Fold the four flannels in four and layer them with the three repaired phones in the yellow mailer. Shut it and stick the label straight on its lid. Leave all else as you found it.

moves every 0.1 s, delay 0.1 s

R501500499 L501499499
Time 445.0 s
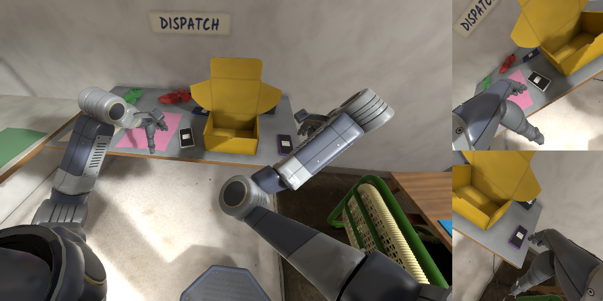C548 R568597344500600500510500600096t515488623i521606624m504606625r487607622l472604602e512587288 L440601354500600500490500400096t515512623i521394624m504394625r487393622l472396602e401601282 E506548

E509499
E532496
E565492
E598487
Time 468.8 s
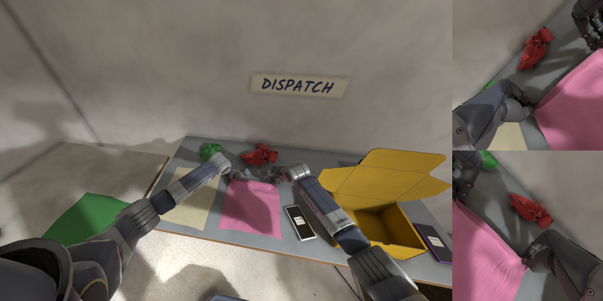C543 R559661368500600500499500600000t514542625i521550626m503550626r488547622l472549609e590615269 L507661376500600500467500406000t515458625i522448626m503452625r488453622l472451609e439613299 E510542

R499484487501500500500e506500493 L497484488501500500500
R498486487502500500500e505504490 L497486487502500499500
R498487485503501500500e503506488 L497487485503500499500
R498487483503500500500 L497487484503500499500
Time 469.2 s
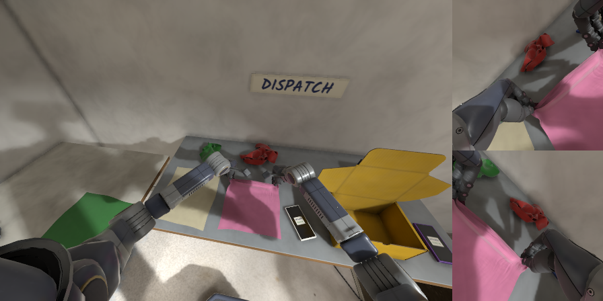C543 R558654362500600503499497600000t514542625i521550626m503550626r488547622l472549609e592617263 L506654370501600503467503406000t515458625i522448626m503452625r488453622l472451609e435615296 E510542

R498488482504500500500 L496488483503500499500
R497489482503500500500 L496489482503500499500e491506489
R497489481503500500500 L496490481503501499500e491507489
R497490481504500500500 L496491480503500499500e492508487
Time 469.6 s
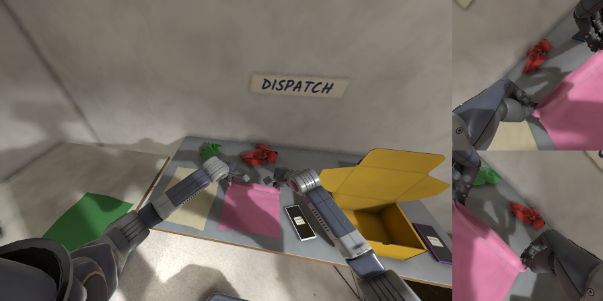C543 R557650355500600508499492600000t514542625i521550626m503550626r488547622l472549609e592620258 L505650364503600508467508406000t515458624i522448626m503452625r488453622l472451609e432618292 E510542

R497493480503500500500 L496492480503500499500
R497494481503500500500 L496493481503500499500
R498495484 L497496484502500499500
R499497488501500500500 L497497488
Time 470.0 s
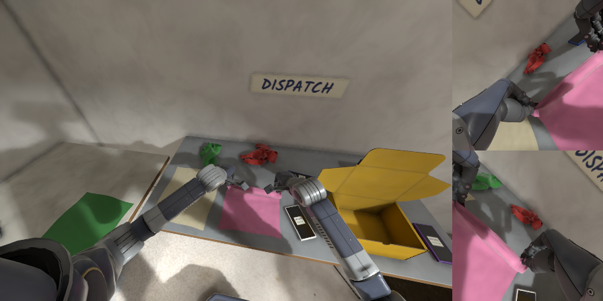C542 R556646347499599513499487599000t514542625i521550626m503550626r488547622l472549609e590625248 L504646355505599512468513406000t515457624i522448626m503452625r488453622l472451609e429623284 E510542

R499499494501500499500 L498498494501500500500
L499499498
R500499499
hold
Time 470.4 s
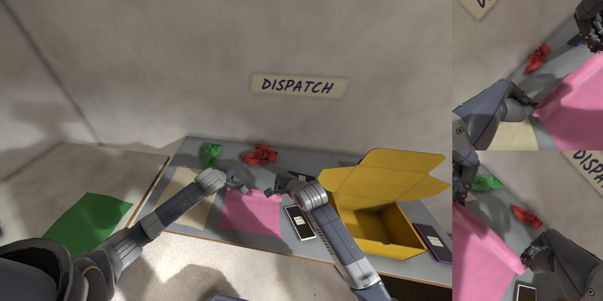C543 R555646345500599514499486599000t514542625i521550626m503550626r488547622l472549609e589626246 L504646354505599513468514406000t515457624i522448626m503452625r488453622l472451609e429623282 E510542

hold
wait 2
Re494503499
Re484508498
Re479510497
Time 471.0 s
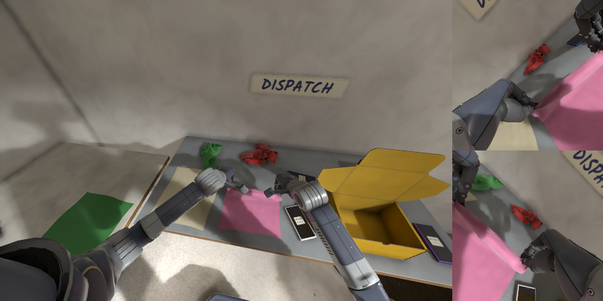C543 R555646345500599514499486599000t514542625i521550626m503550626r488547622l472549609e586628246 L504646354505599513468514406000t515457624i522448626m503452625r488453622l472451609e429623282 E510542

Re479510497
Re480508498
Re481507498
R500500498501500500500e483506496 L499500498
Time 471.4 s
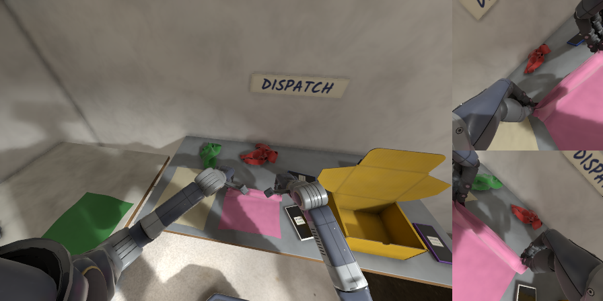C543 R555646345500599514499486599000t514542625i521550626m503550626r488547622l472549609e577632245 L504646354505599513468514406000t515457624i522448626m503452625r488453622l472451609e429623282 E510542

R500501494502500500500 L498501495502500500500
R499501490504500500500 L498502490504500499500
R499502486506500500500 L497503485506501498500
R498503483508500500500 L496504482507500498500
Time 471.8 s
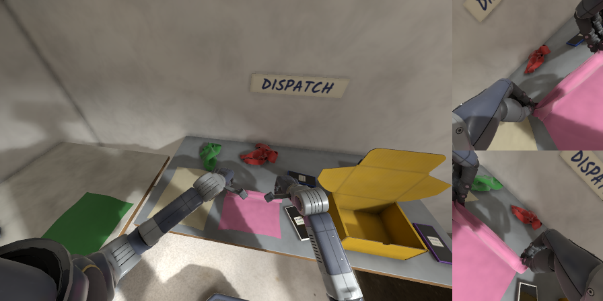C543 R555647343500598518499482598000t514542625i521550626m503550626r488547622l472549609e572634240 L503647351506598517468518407000t515457624i522448626m503452625r488453622l472451609e429625278 E510542

R497504482508500500500 L495505481507500497500t507456472
R497505482508500500500 L495506481507500497500e505513455
R497506483509500500500 L496506483508500497500e500507461
R498507483509500500500 L497505484508500498500e487499475
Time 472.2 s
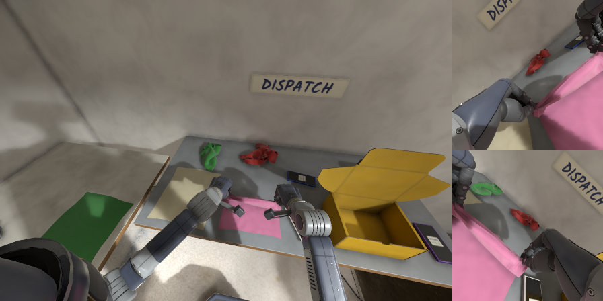C542 R554649336499596529499471596000t514542625i521550625m503550626r488547622l472549609e558636226 L502649344510596528469530410000t515457624i522448626m503452624r488453622l472451609e431632260 E510542

R498507483508500500500 L497507483507500498500e475492488
R498507484508500500500 L496509483507500497500
R497509484508500500500 L496511483507500497500
R497510484508500500500 L496511483507500498500e474488498
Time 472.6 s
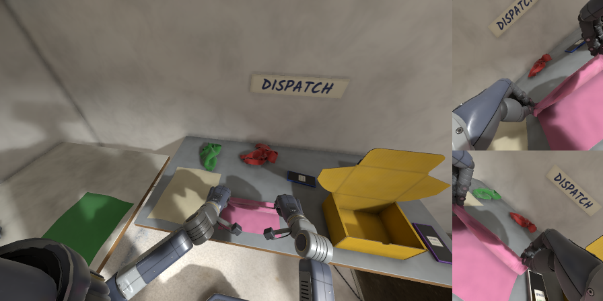C542 R553652330499591541499459591000t514542625i521550625m503550626r488547622l472549609e540633213 L501652337514591539470541414000t515457624i522448626m503452624r488453622l472451609e422630252 E510542

R498511485508500500500 L496512483507500498500e475487502
R499512485508500500500 L497513485507500497500e480488503
R499512486508500500500 L497513486507500497500e484490504
R499511488507500500500e519496478 L498511488506500498500e488492506
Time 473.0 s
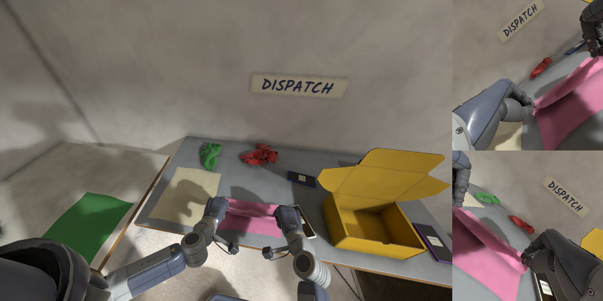C542 R552658323499585553499447585000t514542625i521549625m503550626r488547622l472549609e536627199 L500658330518585550472553420000t514456624i522448626m503452624r488453622l472451609e411624252 E510542

R499509491505500500500e520497483 L498509491505500499500e492494506
R501505494503500500500e514498490 L499505494503500499500e495496505
R501502497e507499496
hold
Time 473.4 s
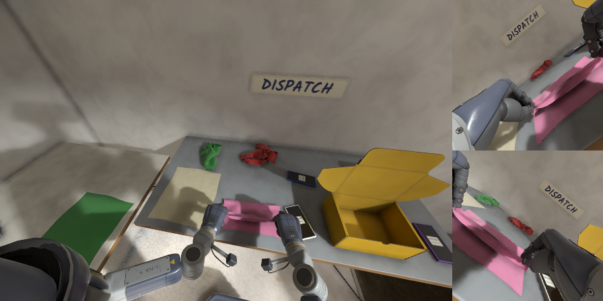C542 R551660321499582557499443582000t514542625i521549625m503550626r488547622l472549609e541626195 L499660328519582554473557423000t514456624i522448626m503452624r488453622l472451609e409622254 E510542

hold
hold
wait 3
R501498502 L500498502
R502497505 L500497505e500499507
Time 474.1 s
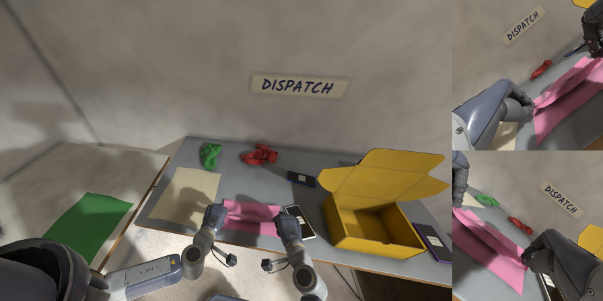C542 R551661321499582557499443582000t514542625i521549625m503550626r488547622l472549609e542626194 L499660328519582554473557423000t514456624i522448626m503452624r488453622l472451609e409622254 E510542

R502496506 L501496507e500498511
R502496507 L501496509e500499510
R501496507 L500496508e501500506
R501497505 L500496506
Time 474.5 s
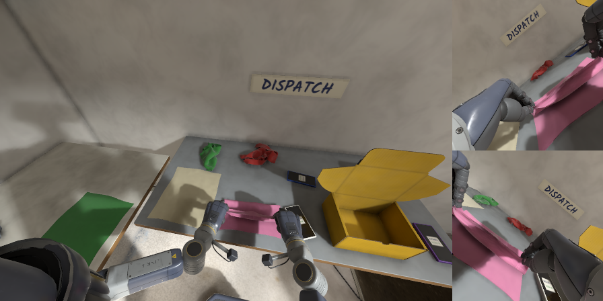C542 R552659324499582557499443582000t514542625i521549625m503550626r488547622l472549609e541628198 L500659332519582554473557423000t514456624i522448626m503452624r488453622l472451609e409621258 E510542

R501497503 L500497503
hold
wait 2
Rt507540476i497478489m502490494r500502500l499502500 Lt506462477i496524488m502508495r500498500l500498500
Rt504518490i499498498m501502497r499511501l498510501 Lt503484491i498504498m501495499r499489501l498491501
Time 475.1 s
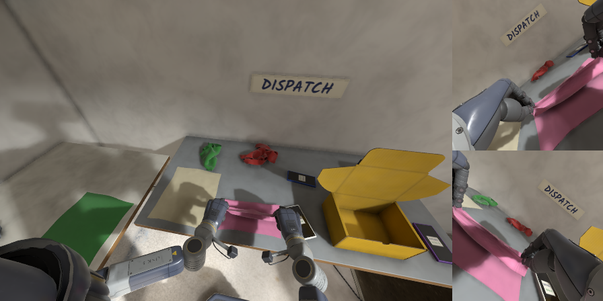C542 R552658325499582557499443582000t514542625i521549625m503550626r488547622l472549609e540628199 L500658333519582554473557423000t514456624i522448626m503452624r488453622l472451609e409622258 E510542

Rt502491499i500515501m501513500r499521500l499521501 Lt501512500i499487500m500483501r499479500l499479501
Rt501480500i499521501m501517500r500522500l501522500 Lt500523501i499482500m500479501r500478500l500478500
Rt502475501i499521499m501518500 L500499500t500527501i499479499m500479501l502485499
Rt500483501i500512499m501512500l501508499 Lt500517501i499488499m501489500l501493499
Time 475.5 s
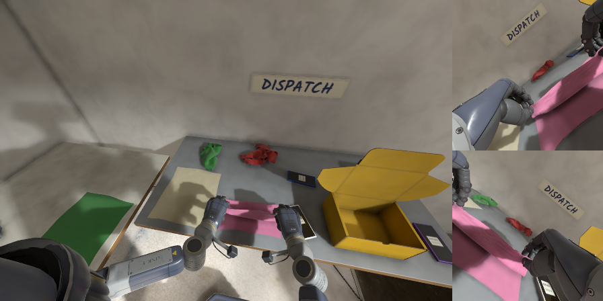C542 R553658325499582557499443582009t515537623i521561626m504561625r487565622l471567610e540628199 L500658333519582554473557423010t515463624i521438626m504438625r487435622l471433610e409622258 E510542

Rt500494500i500504499m500505500 Lt500505500i500497499m500496500l501497499
Ri500499500
Rt500501500
Ri500499500
hold
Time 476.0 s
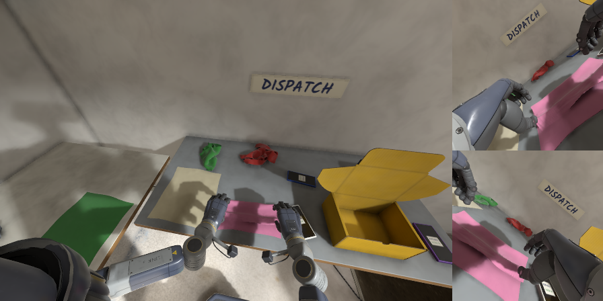C542 R552658325499582557499443582035t515521624i521572625m504572625r487572622l472574609e540628199 L500658333519582554473557422036t515479624i521428625m504428625r487428622l472426609e409622258 E510542

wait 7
R499499499498500500500 L500499499498500501500
R499499500496500500500 L501499500496500502500
R499499501493500500500 L502499501494500502500
R498498502490500500500 L502499501491500503500
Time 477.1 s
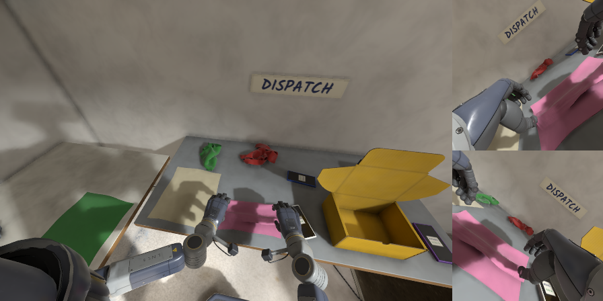C542 R552659325499585553499447585035t515521624i521572625m504572625r487572622l472574609e538628200 L500658333517585550472553420036t515479624i521428625m504428625r487428622l472426609e410622259 E510542

R498498502489500500500 L502498501489500504500
R499499502488500500500 L503498501489500504500
R499498502488500500500 L504498501489500504500
R498498502488500500500e508508519 L503499500488500504500
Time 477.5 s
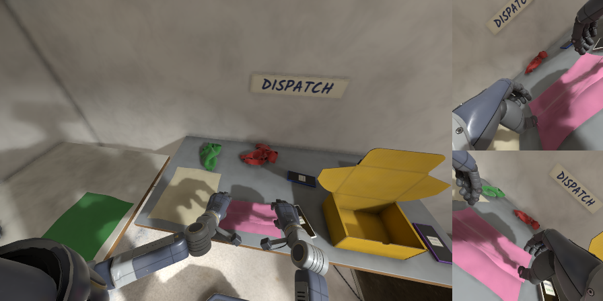C542 R551658326499593536499464593035t515521624i521572625m504572625r487572622l472574609e535631209 L501658334512593534469536412036t515479624i521428625m504428625r487428622l472426609e413623264 E510542

R498499501487500500500 L503499500488500504500
R499499501487500500500 L503498501488500505500
R498499502488500500500 L503499501488500505500
R498499502488500500500 L503499500489500504500
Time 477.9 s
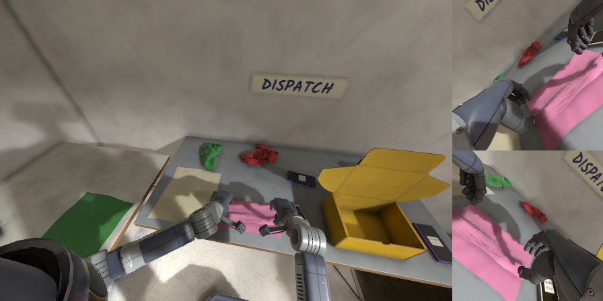C542 R550658326499599517499483599035t515521624i521572625m504572625r487572622l472574609e546635218 L502658333505599515467516407036t515479624i521428625m504428625r487428622l472426609e419624271 E510542

R498500501487500500500 L503499500489500504500
R497500501487500500500 L503500501489500504500
R498502501488500500500 L503503500488500504500
R498505500488500500500 L502505500488500504500
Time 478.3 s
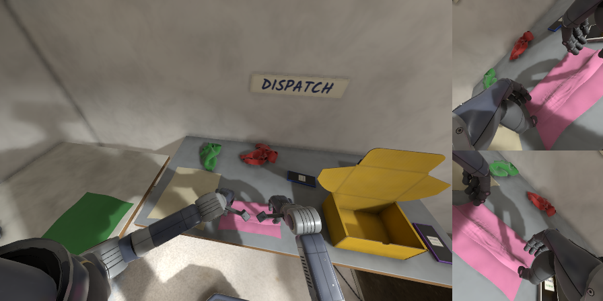C542 R549659326500600500499500600035t515521624i521572625m504572625r487572622l472574609e561636228 L503658333500600500467500406036t515479624i521428625m504428625r487428622l472426609e422623276 E510542

R497509499488500500500 L502508499489500504500
R497510499490500501500 L501510498491500504500
R498509498492500501500 L501510497493500503500
R499507498494500500500 L501507498495500502500
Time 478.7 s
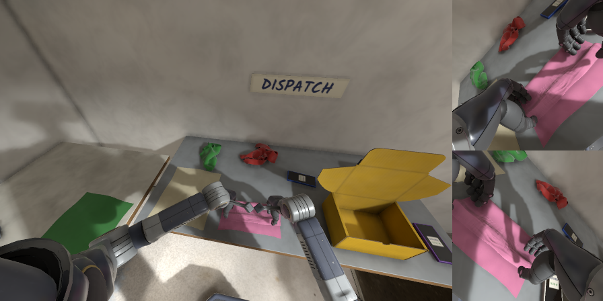C543 R548663325500598482499518598035t515521624i521572625m504572625r487572622l472574609e574634239 L504663332494598483467482407036t515479624i521428625m504428625r487428622l472426609e427621284 E510542

L500503499
hold
hold
L500499499500500500500
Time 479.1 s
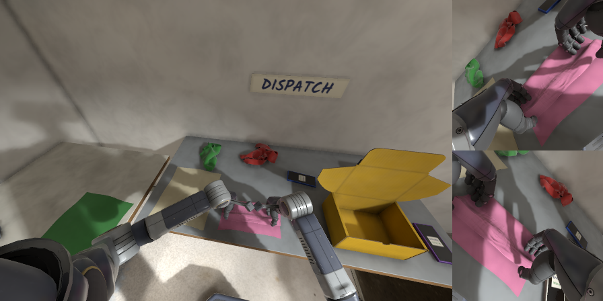C542 R548664325500598479499521598035t515521624i521572625m504572625r487572622l472574609e574633241 L504664332493598481467479408036t515479624i521428625m504428625r487428622l472426609e428621285 E510542

hold
L500500499
R499500496 L499500496
R498500492 L499500492
R498500489 L498499489
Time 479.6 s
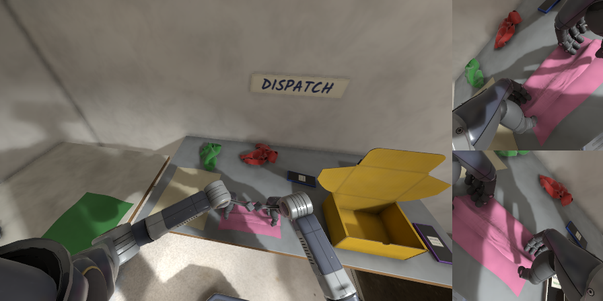C543 R548664325500598479499521598035t515521624i521572625m504572625r487572622l472574609e574633240 L504664331493598480467479408036t515479624i521428625m504428625r487428622l472426609e427621284 E510542

R498499488 L498499488
R498499487 L498499488
R498500488 L498500488e496501495
R498500490 L498500490
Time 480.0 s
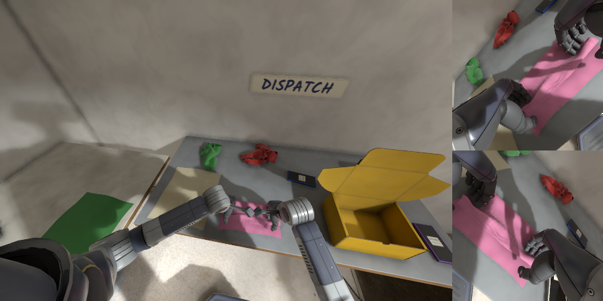C542 R547664320500598480499520598035t515521624i521572625m504572625r487572622l472574609e568635234 L503664326493598481467479408036t515479624i521428625m504428625r487428622l472426609e426623281 E510542

R499499491 L498500491
R499499494
hold
L500499499
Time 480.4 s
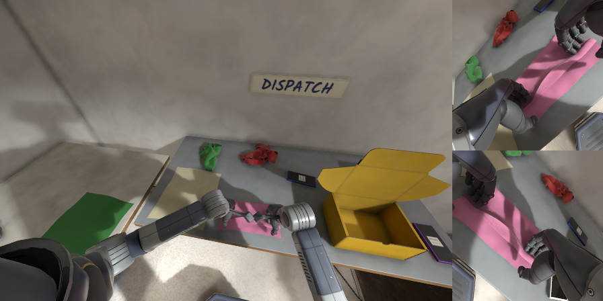C542 R546664317500598480499520598035t515521624i521572625m504572625r487572622l472574609e566636231 L502664323493598481467479408036t515479624i521428625m504428625r487428622l472426609e426623279 E510542

hold
hold
R500500496 L498500496
R501500492 L496500493
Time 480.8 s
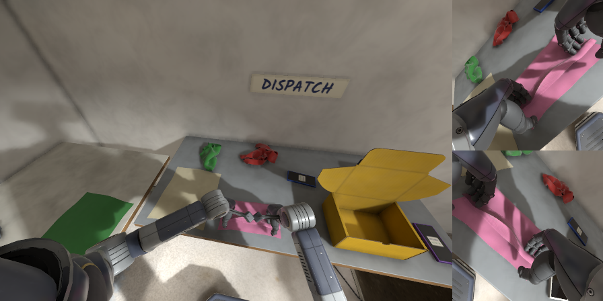C542 R546664317500598479499521598035t515521624i521572625m504572625r487572622l472574609e565636230 L502664323493598481467479408036t515479624i521428625m504428625r487428622l472426609e425624279 E510542

R501499488 L495499490
R501499486 L495499488
R501500486 L495500487
R500500487 L495500487
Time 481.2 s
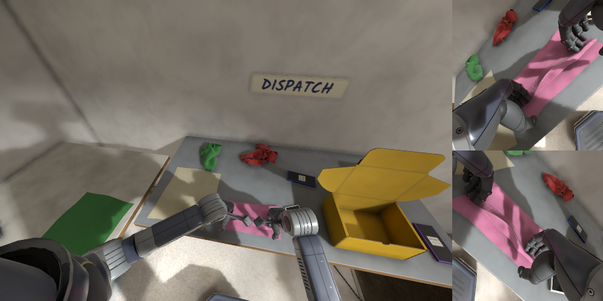C542 R547664313500598480499520598035t515521624i521572625m504572625r487572622l472574609e559636226 L501664320493598481467479408036t515479624i521428625m504428625r487428622l472426609e424624276 E510542

R500499487 L495499488
R500498487e478498489 L496497488
R500498488e480497491 L497497489
R500498490e486497494 L498498491
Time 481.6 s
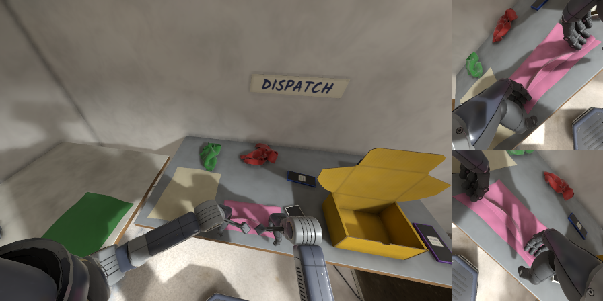C542 R547664307500598480499520598035t515521624i521572625m504572625r487572622l472574609e547635219 L499663314493598481467480408036t515479624i521428625m504428625r487428622l472426609e421625271 E510542

Re493498497 L499499494
hold
hold
hold
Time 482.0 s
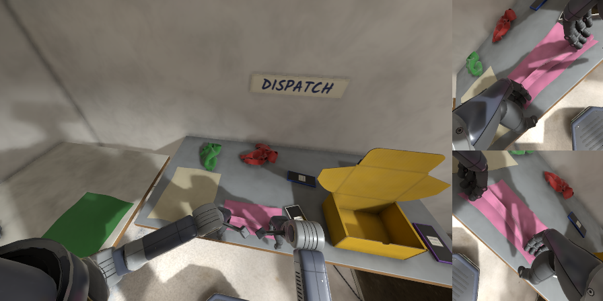C542 R547663305500598479499521598035t515521624i521572625m504572625r487572622l472574609e545635218 L498663312493598481467479408036t515479624i521428625m504428625r487428622l472426609e421625271 E510542

hold
R501496499502500500500t500503500i500496500m500496500r500495499l501496500 L499496500502500499500t500495500i500504500m500504500r500505500l500505500
R502492500505500500500t500504500i500495500r500494499l501495500 L499492501505500498500t500494500i500505500m500505500r500506500l500506500
R503490502507500500500t500504500i500495500m500496500r500494500l500495500 L499490502507500498500t500494500i500505500r500506500
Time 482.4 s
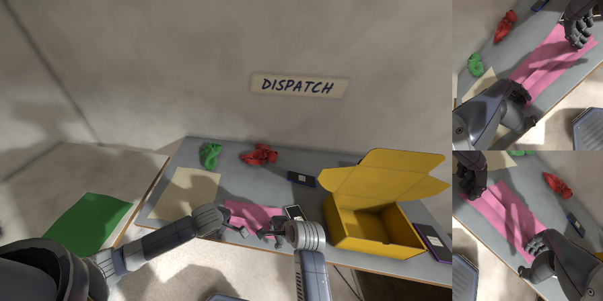C542 R547662305500598482499518598032t515523624i521570625m504570625r487570622l472573609e544635217 L498662313494598483467482407032t515477625i521430625m504429625r487430622l472428609e420625270 E510542

R504490503508499500500t500504500i500495500m500495500l500495500 L499490504507500498500t500495500i500505500m500505500l500504500
R505490505508500500500t500503500i500497500r500498500l500497500 L498490507507500497500t500495499i500503500m500501500
R506491506507500500500t500503500 L498491509507500497500t501485496i499508498m500504499
R507492506507500500500i500498500m500499500 L499492509507500498500t500496499i500502499m500501500
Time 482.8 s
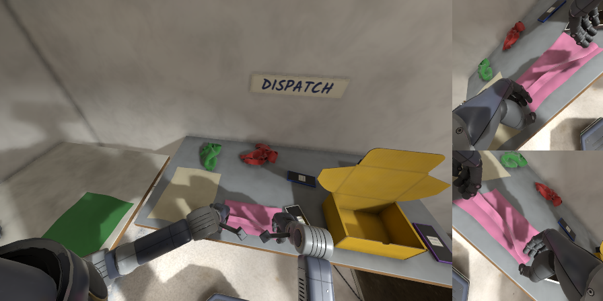C542 R549658308500600493499507600023t515527624i521564625m504565625r487565622l472567609e539633215 L497658316498600493467493406020t515470624i521435625m504434625r487435622l472433609e418624270 E510542

R507494506506500500500t500510497i500494498m500498499 L500493508506500498500t501491497i500506498m500504499
R504496503504500500500t500502500i500499500m500499500 L499496505t499508502i500497501m500500501
Rt500507498i500497499m500498499
Rt500497501i500502501m500501501
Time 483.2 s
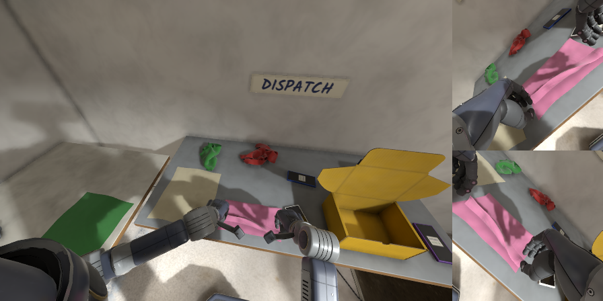C542 R552656310500600500499500600015t515533623i521561625m504563625r487565621l473567609e538633214 L497656319500600500467500406012t516465623i521439624m504436625r487435622l472433609e416623269 E510542

Rt500497501i500503500
Ri500503501
hold
R499500500
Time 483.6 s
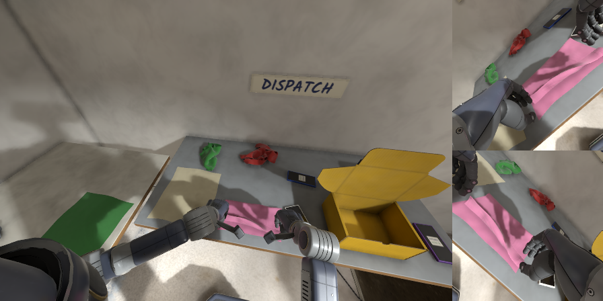C542 R551656310500600500499500600019t515530624i521564625m504564625r487565621l473567609e538633214 L497656319500600500467500406019t515470624i521436625m504436626r487435622l472433609e416623269 E510542

hold
hold
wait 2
Re505501500
hold
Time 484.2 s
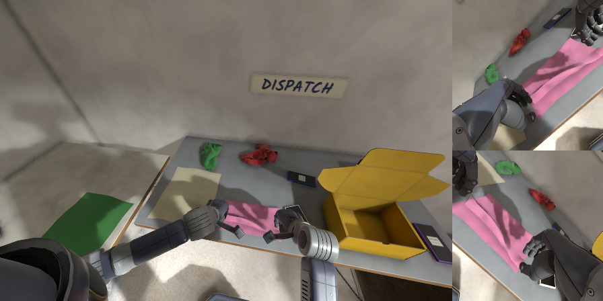C542 R551656311500600500499500600019t515530624i521564626m504564625r487565621l473567609e538633214 L497656319500600500467500406019t515470624i521436625m504436626r487435622l472433609e416623269 E510542

R500500499e510502499
R499503495e505500495 L501501499
R497505491e495497490 L502503498
R496508488e487493486 L502506498
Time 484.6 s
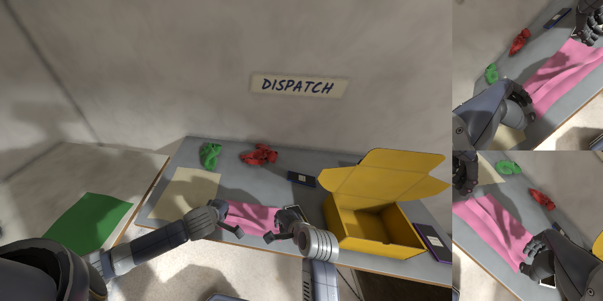C542 R551657309500600500499500600019t515530624i521564626m504564625r487565621l473567609e539632211 L497656319500600500467500406019t515470624i521436625m504436626r487435622l472433609e416623269 E510542

R494511486e483490484 L502507498
R495512488e487491485 L502508498
R497512491e493494489 L502510498
R499512494e498496492 L502511498
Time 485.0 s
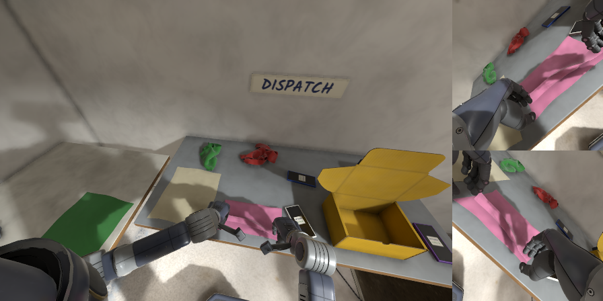C542 R549661305500600500499500600019t515530624i521564626m504564625r487565621l473567609e535629206 L498659319500600500467500406019t515470624i521436625m504436626r487435622l472433609e416623269 E510542

R500512496e501498494 L502511497
R500508498e503499498 L501509498
R500503501e503501502 L500507499
R501501507 L500504500
